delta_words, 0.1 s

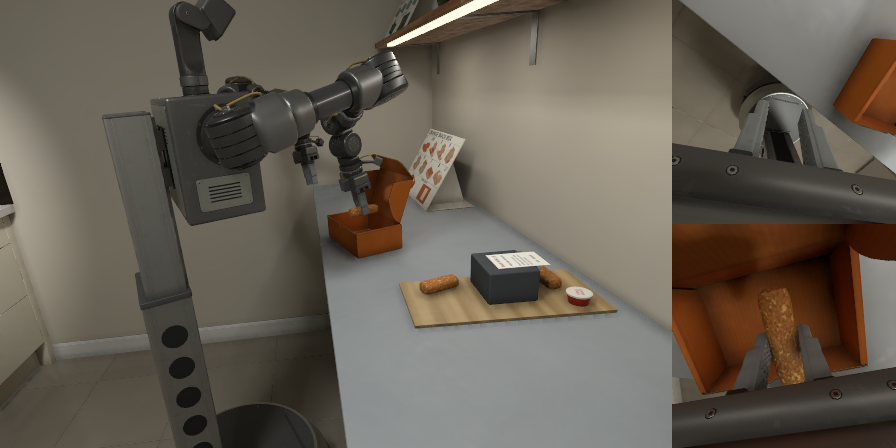R 53 372 1245, 19 98 7, 38 0 -92, 29. L -114 328 1510, 15 98 -16, 53 -22 -82, 32. Base. Camera 490, -2 31 95, 100 8 0

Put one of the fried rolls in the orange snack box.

R right 4 down 18 away 3 close 1 L away 1 B500500500
